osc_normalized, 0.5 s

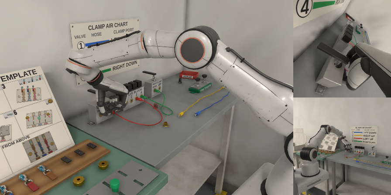R 744 117 26, 0 -1 -100, 7 -100 1, 0, tips 19 55 153, 26 80 156, 9 64 89, -15 61 80, -31 59 72. Base. Camera -45 627 479, 69 -62 -38, -67 -74 0

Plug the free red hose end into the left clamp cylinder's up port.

[-0.070, -0.021, -0.008, 0.000, 0.003, -0.003, 1.00, -0.058, -0.165, 0.093, -0.031, 0.166, 0.102, 0.000, 0.000, 0.000, 0.000, 0.000, 0.000, 0.000, 0.000, 0.000, 0.007, 0.002, 0.001]
